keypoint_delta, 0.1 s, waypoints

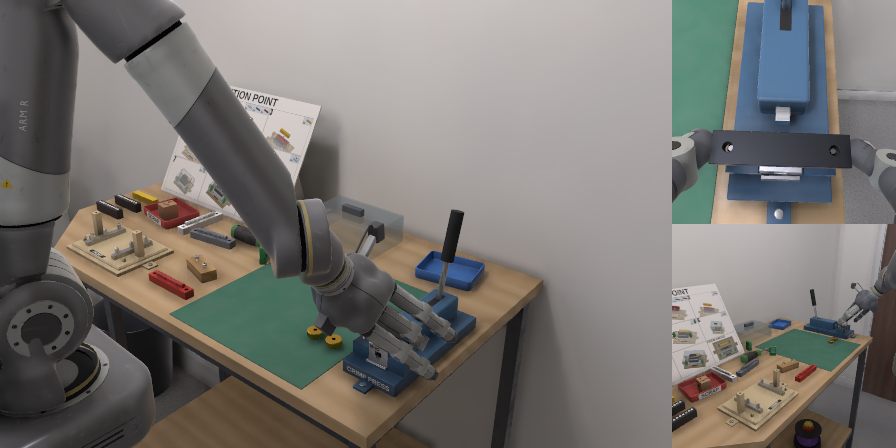R 72 552 826, 42 77 49, 76 0 -65, 94, tips 0 -62 176, 30 95 176, 0 56 178, -30 95 176. Camera 637, 0 42 91, 100 0 0

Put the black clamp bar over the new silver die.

R500516500511499492490499510t500516500i500501500m500475498r500500500
